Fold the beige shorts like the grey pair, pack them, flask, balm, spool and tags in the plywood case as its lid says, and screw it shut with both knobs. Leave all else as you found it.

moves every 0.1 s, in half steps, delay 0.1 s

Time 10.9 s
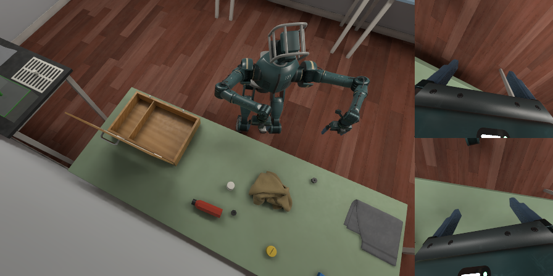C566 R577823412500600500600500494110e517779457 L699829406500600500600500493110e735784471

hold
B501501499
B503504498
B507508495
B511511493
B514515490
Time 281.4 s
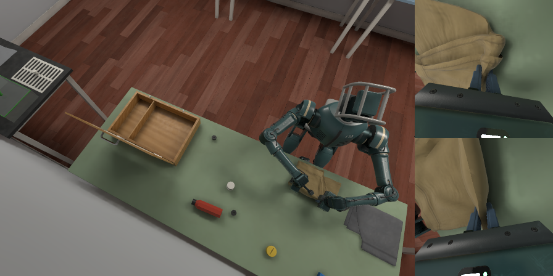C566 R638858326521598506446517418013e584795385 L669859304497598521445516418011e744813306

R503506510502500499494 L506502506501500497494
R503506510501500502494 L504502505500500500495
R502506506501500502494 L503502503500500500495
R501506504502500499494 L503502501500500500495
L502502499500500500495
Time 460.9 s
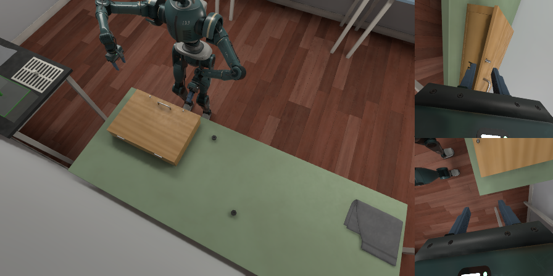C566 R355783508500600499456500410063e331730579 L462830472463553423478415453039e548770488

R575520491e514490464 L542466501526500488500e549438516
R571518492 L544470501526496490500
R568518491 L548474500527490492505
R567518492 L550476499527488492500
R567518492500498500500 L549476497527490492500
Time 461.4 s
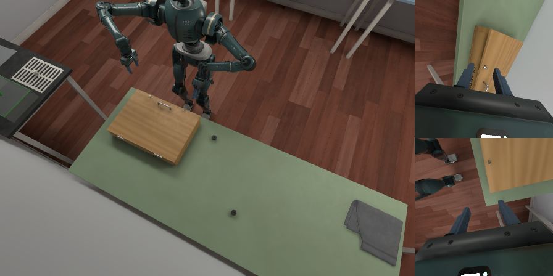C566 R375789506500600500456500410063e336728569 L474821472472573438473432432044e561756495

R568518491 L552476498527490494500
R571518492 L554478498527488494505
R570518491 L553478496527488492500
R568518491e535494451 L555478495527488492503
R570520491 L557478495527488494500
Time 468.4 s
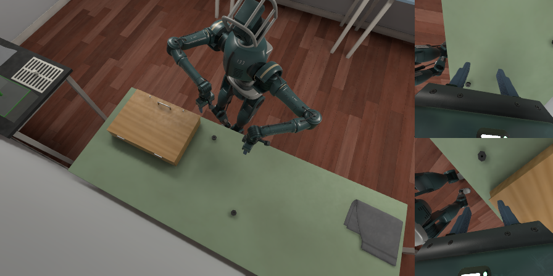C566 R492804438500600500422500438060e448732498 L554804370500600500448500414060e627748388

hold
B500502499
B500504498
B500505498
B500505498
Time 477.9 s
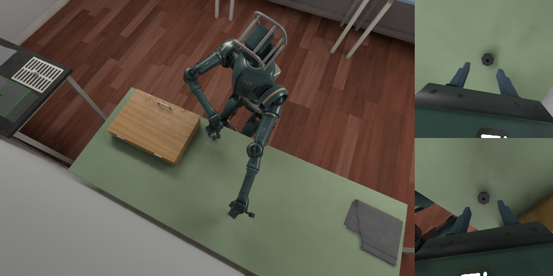C566 R506846412500600500413500451060e470765473 L536845286500600500436500423060e560780356

Le497504499
hold
hold
hold
hold
R499502503 L499502503 B500501500
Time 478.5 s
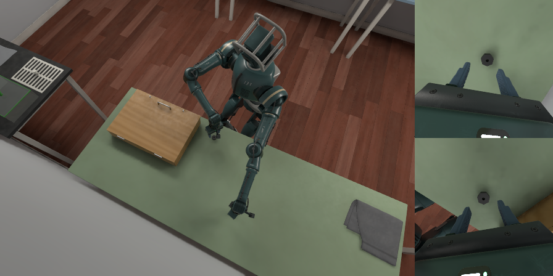C566 R506845412500600500413500451060e470765473 L536845286500600500436500423060e560781356

B500502500
hold
hold
hold
hold
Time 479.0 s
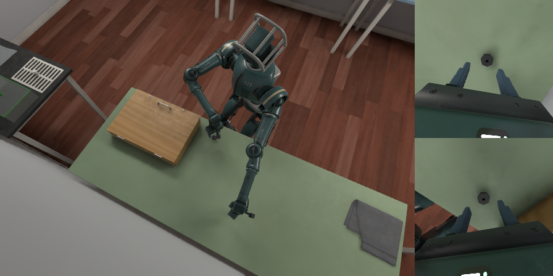C566 R506846412500600500413500451060e470765473 L536845285500600500436500423060e559781356

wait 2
L500500500
hold
Le501490496
hold
R500504500 L499500498e527498487
R500510500 L501500502e573504471
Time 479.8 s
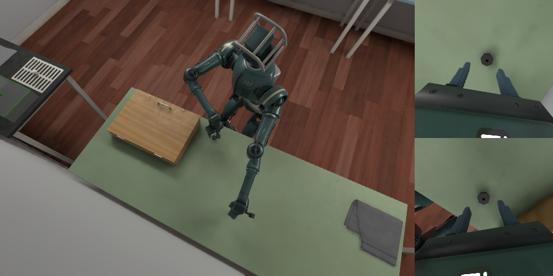C566 R506846412500600500413500451060e470765473 L536845285500600500436500423060e562780355

R500518500500500500497 L505498509e590506472
R500526500 L506492513
R500532500 L506498519
R500536500 L505500522
R502538499500500500497 L506500519
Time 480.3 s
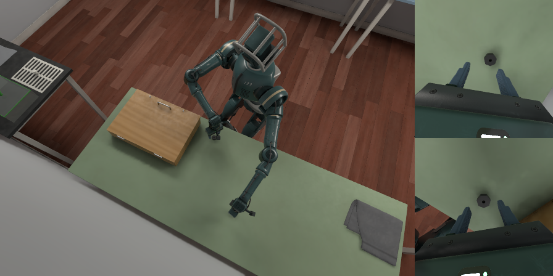C566 R506852412500600500413500451057e471770472 L537845289500600500436500423060e581781350

R500536500 L506498519
R499528498 L503500518
R500520500 L504500511
R500512500 L502500506
R500506500
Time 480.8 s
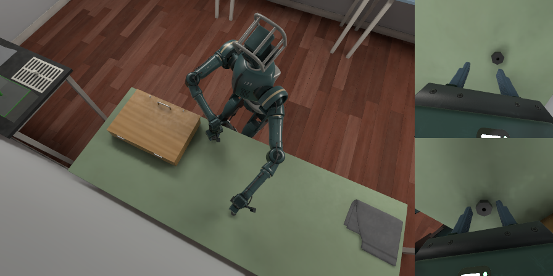C566 R506860412500600500413500451054e472774471 L539845293500600500436500423060e587780349

hold
hold
hold
R500498500500500500494
hold
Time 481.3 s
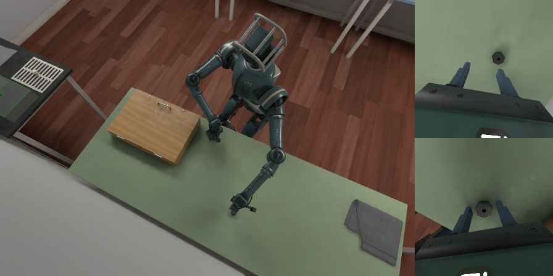C566 R506861412500600500413500450049e472774471 L539845293500600500436500423060e587781349

R500500500500500500494
hold
R500500500500500500494
hold
R500500500500500500494
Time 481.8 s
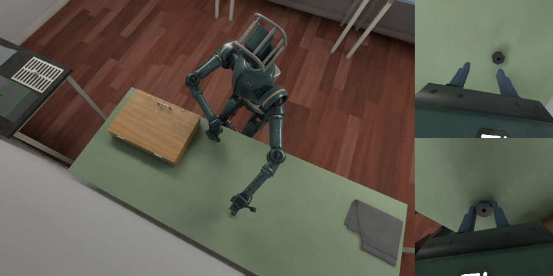C566 R506860412500600500413500450037e472774471 L539845293500600500436500423060e587781349

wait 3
R500500500500500500494
hold
hold
R500484500
R500466500
R496446501
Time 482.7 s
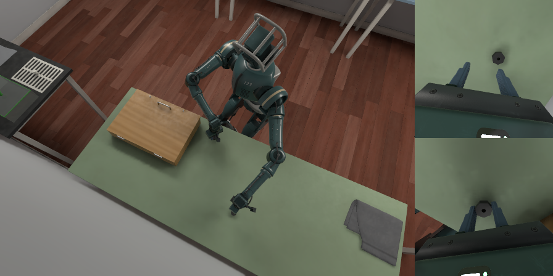C566 R506857412500600500413500450034e471772472 L539845293500600500436500423060e587781349

R497432503
R495422504
R494418506
R488420508500500500500
R481424512
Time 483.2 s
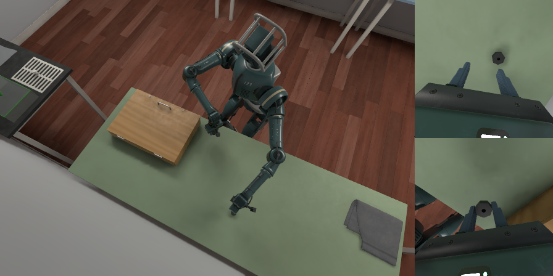C566 R504834414500600500413500451034e468760476 L539845293500600500436500423060e587781349

R471424520
R460424525
R451428530
R446436536
R444446536
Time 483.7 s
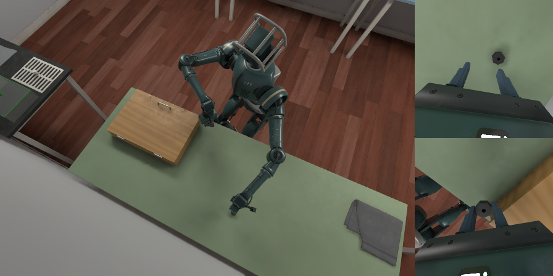C566 R493816421500600500413500451034e462750489 L539845293500600500436500423060e587781349

R444454536
R443462539500498500500e486478555
R441464539
R437468541500498500500
R436472543
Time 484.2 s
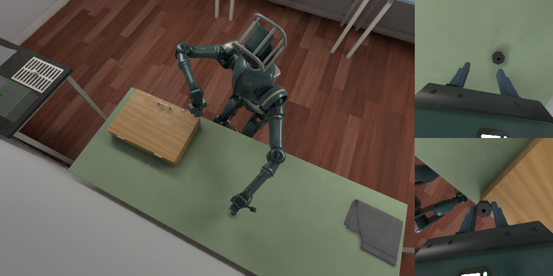C566 R476805431500600499414500449034e458745505 L539845293500600500436500423060e587781349

R433476546501496502500
R431478549
R433482548500498500500
R437488545502498499500
R448494535
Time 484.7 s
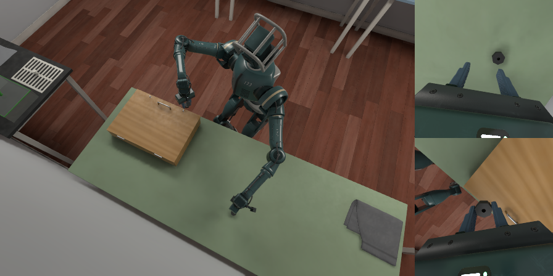C566 R458800444500600499415500447034e455746520 L539845293500600500436500423060e587781349

R463500524500498500500
R483500512
R495500504
hold
hold
L500498500
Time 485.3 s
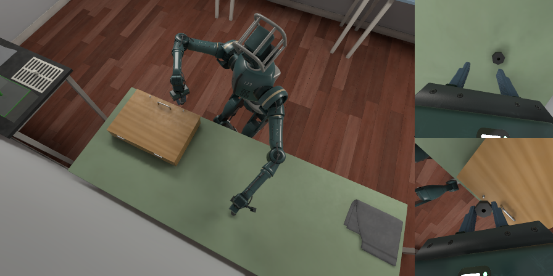C566 R453799448500600500416500446034e455747523 L539845293500600500436500423060e587781349

R500506500e502500499 Le504500499
R500514500e502508499
R502522499e499520498 Le506512498
R500528500e499528498 L500498500e506516498
R500532500e500534500 Le506520498
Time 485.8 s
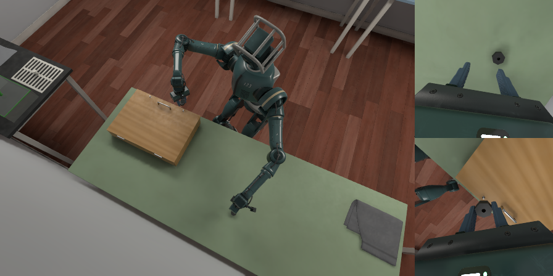C566 R453804448500600500416500446034e455751523 L539845293500600500436500423060e588783349

R500534500e500536500 Le506524498
R500538500e500538500 Le504526499
R500538500e500538500 Le504524499
R500538500e500538500 Le502524499
R500536500e500536500 Le502524499
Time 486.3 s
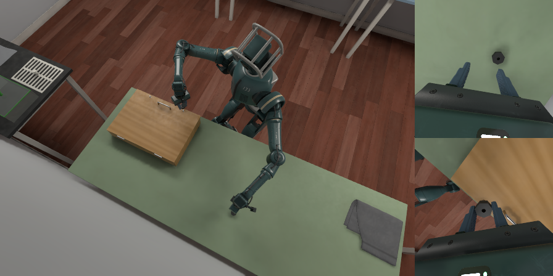C566 R453815448500600500416500446034e455762523 L539845293500600500436500423060e589790349

R500534500e500534500 Le502522499
R500528500e500528500 Le500518500
R500520500e499522498 L500502500e500514500
R500514500e499516498 Le500510500
R500510500
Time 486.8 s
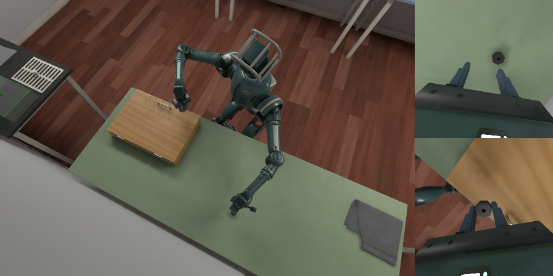C566 R453821448500600500416500446034e455769523 L539845293500600500436500423060e589794348

L498500501
hold
hold
R500500500
L501502502 B500501500
L500500506 B500503499
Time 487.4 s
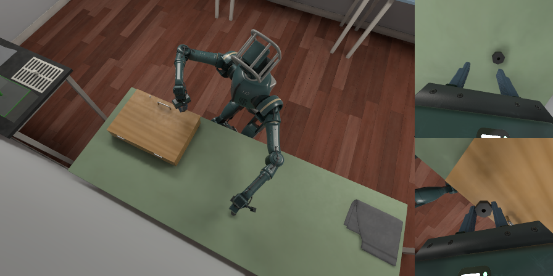C566 R453822448500600499416500446034e455769523 L539845293500600500436500423060e589794348

L499500509 B500506498
L497500511 B500509498
L497500516500498500500 B500511497
L495502518 B500513497
L494500521500498500500 B500514497
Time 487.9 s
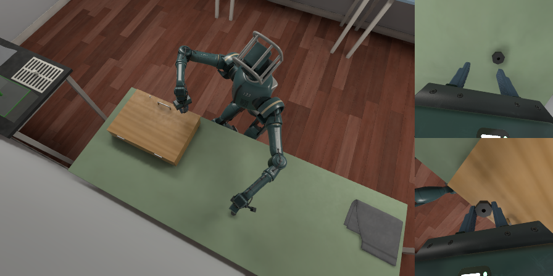C566 R455822444500600499415500447034e458769520 L538845293500600500436500423060e594795344

L494500521 B499514496
L496500520 B499514496
L496500520500498500500 B500513497
L495500516 B500511497
L496500514 B500509497
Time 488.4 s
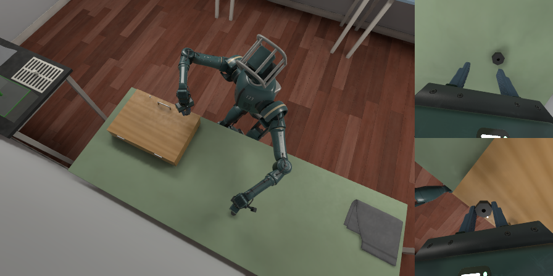C566 R459822440500600500414500448034e463769515 L539845293500600500436500423060e599795338

L499500511 B500506498
L499500504 B500503500
hold
hold
hold
hold
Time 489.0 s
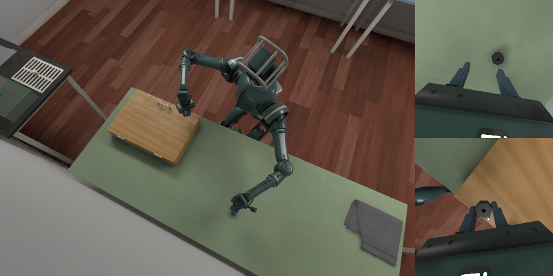C566 R460822439500600499414500449034e464769514 L539845293500600500436500423060e600795336

L498502492
L496504487
L493508479
L492510473
L492514473
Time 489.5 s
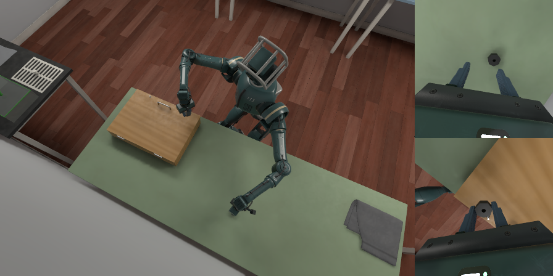C566 R460822439500600499414500449034e464769514 L538846289500600500436500423060e595795336

L492520475
L493524479
L495526485500500500497
L497528490500500500496
L500532492
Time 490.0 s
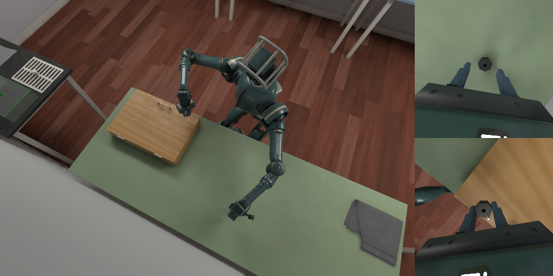C566 R460822439500600499414500449034e464769514 L536853284500600500436500423056e589798337

L499532496
L499528498
L500522500
L500516500
hold
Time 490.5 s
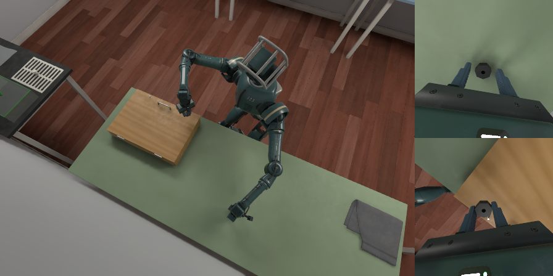C566 R460822439500600499414500449034e464769514 L536860283500600500436500423056e588800337

hold
hold
L500500500500500500494
hold
hold
L500500500500500500494
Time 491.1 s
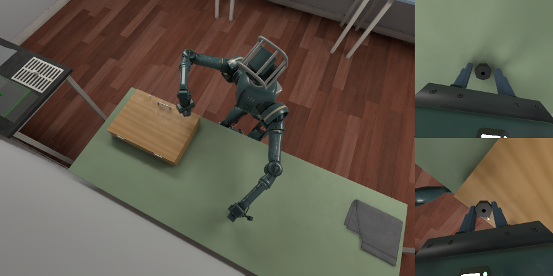C566 R460822439500600500414500449034e464769514 L536860283500600500436500423050e588800337

hold
L500500500500500500494
hold
L500500500500500500494
hold
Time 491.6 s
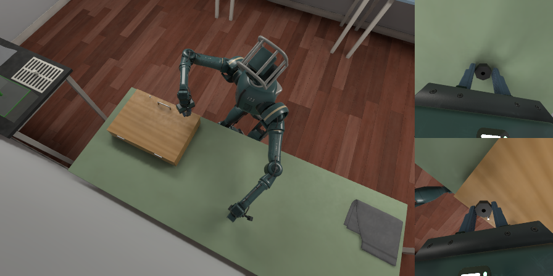C566 R460822439500600499414500449034e464769514 L536860283500600500436500423035e588800337

L500500500500500500494
hold
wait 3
L501484502
L500464506
L500446513
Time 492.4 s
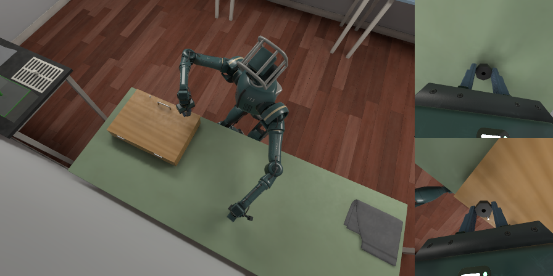C566 R460822439500600500414500449034e464769514 L536856284500600500436500423034e589799337

L498434521
L495430531500502500500
L494434540500506500500
L490440554500508500500e524478497
L485442566500508500500e525478499
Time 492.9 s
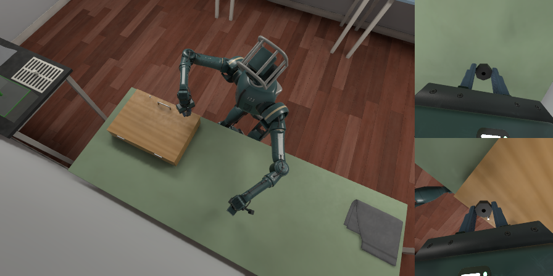C566 R460822439500600500414500449034e464769514 L534838293500600499433499426034e596793336

L482448575500508500500
L479454580502510499500
L476462583502510499500
L474470584502510499500
L473478580502508499500
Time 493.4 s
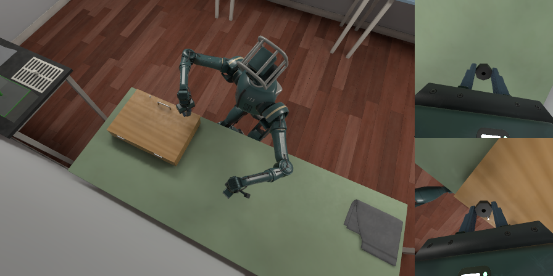C566 R460822439500600500414500449034e464769514 L528827315500600499427500432034e598791336

L471484576500508500500
L471488574500508500500
Re500500500 L469490575502508499500e475492501
L467492575502508499500
L465492576500508500500
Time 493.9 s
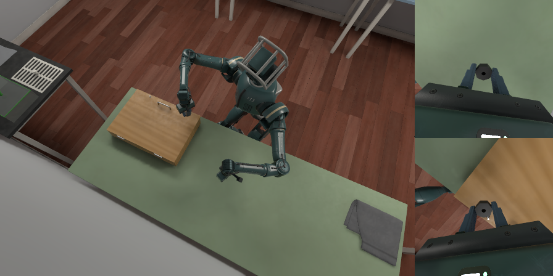C566 R460822439500600500414500449034e464769514 L520823336500600500422500437034e592790336

L461492577500506500500
L459492578500506500500e456480507
L457494578500508500500e450478509
L457494576503508501500e447484512
L453496578503508501500e442488516
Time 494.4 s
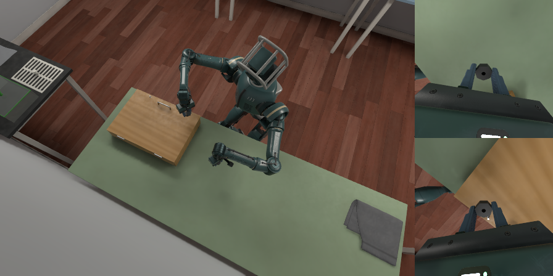C566 R460822439500600499414500449034e464769514 L509821358500600500418500443034e578786338

L453498578500508500500e440478521
L454496575500506500500e442478522
L458498568500506500500e445488524
L464500553e453492523
L473500536501504502500
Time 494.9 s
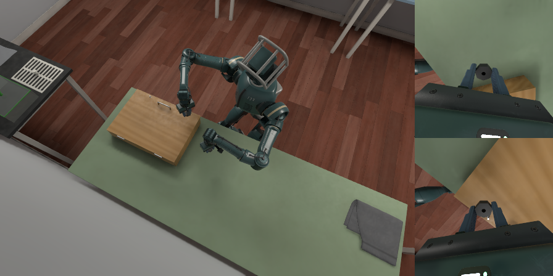C566 R460822439500600500414500449034e464769514 L497821377501600499415500448034e563782345

L487498519
hold
hold
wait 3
B500499501
B500497502
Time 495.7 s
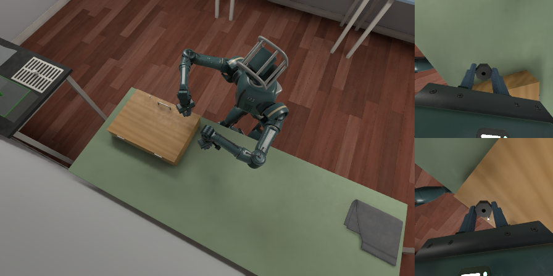C566 R460822439500600500414500448034e464769514 L495821379500600500414499449034e561782346

B500494503
L500500500 B500492504
B499490505
B499488507
B499485508
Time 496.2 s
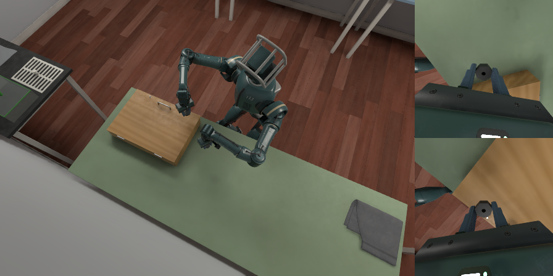C566 R458822440500600500415500447034e461769516 L495821381500600500415500447034e561782350

B500483509
B500481510
B499480511
B499478512
B499476513
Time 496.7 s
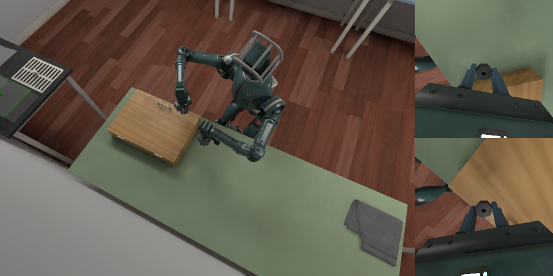C566 R455822445500600500417500444034e454769521 L493821387500600500417500444034e560782358

B499473515
B499472516
B499470516
B499469516
B499468517
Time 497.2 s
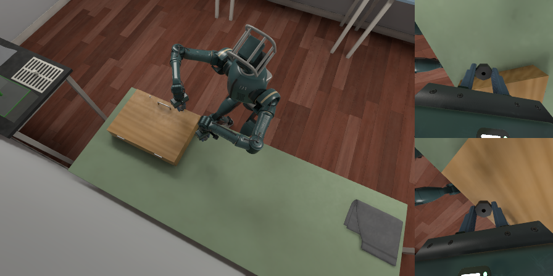C566 R449822451500600500421500439034e443769527 L491821395500600500420499439034e559782371

B499467519
B499465519
B499464520
B499463520
B499462520
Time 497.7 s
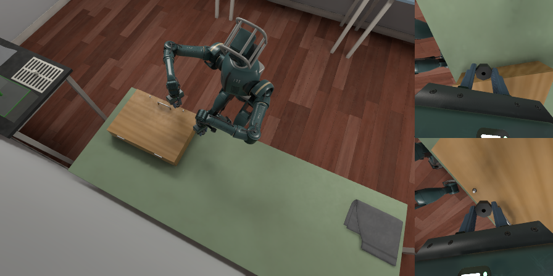C566 R441822458500600500425500434034e429769533 L486821406500600500425499434034e557782387

B499462521
B499461521
B499461521
B499460522
B499460522
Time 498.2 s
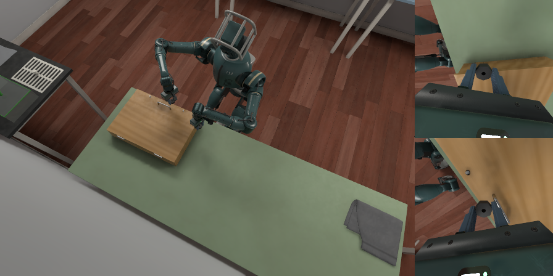C566 R431822465500600500431500428034e413769540 L481821417500600500431499428034e552782404

B499460522
B499461522
B499461521
B499461521
B499461521
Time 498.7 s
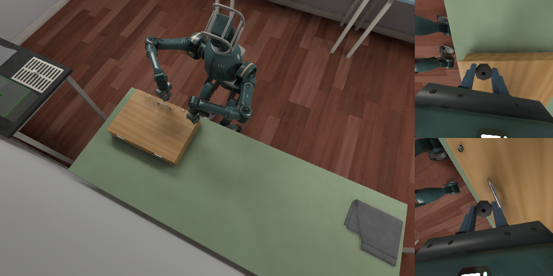C566 R420822472500600500438500422034e397769544 L474821429500600500438499422034e547782421

B499462521
B499463520
B499463520
B499464519
B499466519
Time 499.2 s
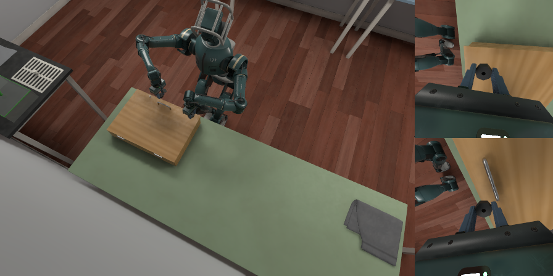C566 R410822477500600500443500418034e381769548 L467821437500600500443499418034e540782436

B499467518
B499468517
B499470517
B499472516
B499473515
